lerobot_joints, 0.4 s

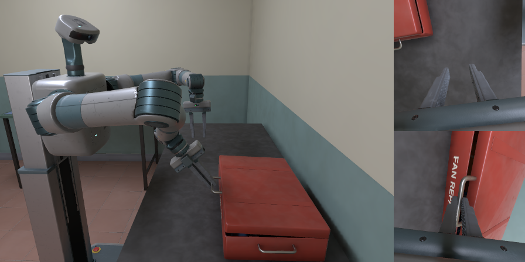R joints 105 28 -125 133 -140 75 28, 582 -126 118, 63 0 -78, 78 2 63, 10. L joints 95 50 -89 123 -87 88 -16, 517 219 192, 5 -7 -100, -100 -1 -5, 44. Torso joints 675. Base. Camera 584 -1028 625, -6 95 -31, 100 6 -1
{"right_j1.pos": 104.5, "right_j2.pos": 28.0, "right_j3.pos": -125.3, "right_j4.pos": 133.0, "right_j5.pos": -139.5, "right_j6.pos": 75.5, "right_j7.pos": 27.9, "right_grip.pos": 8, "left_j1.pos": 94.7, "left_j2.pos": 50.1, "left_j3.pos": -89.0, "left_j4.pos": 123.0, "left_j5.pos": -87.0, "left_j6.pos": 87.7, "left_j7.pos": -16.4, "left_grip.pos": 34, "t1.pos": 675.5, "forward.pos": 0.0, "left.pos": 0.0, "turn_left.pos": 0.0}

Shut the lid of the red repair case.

{"right_j1.pos": 103.2, "right_j2.pos": 27.9, "right_j3.pos": -125.5, "right_j4.pos": 132.2, "right_j5.pos": -140.0, "right_j6.pos": 74.9, "right_j7.pos": 28.4, "right_grip.pos": 6, "left_j1.pos": 94.7, "left_j2.pos": 50.1, "left_j3.pos": -89.0, "left_j4.pos": 123.0, "left_j5.pos": -87.0, "left_j6.pos": 87.7, "left_j7.pos": -16.4, "left_grip.pos": 34, "t1.pos": 675.6, "forward.pos": 0.0, "left.pos": -0.1, "turn_left.pos": 0.0}
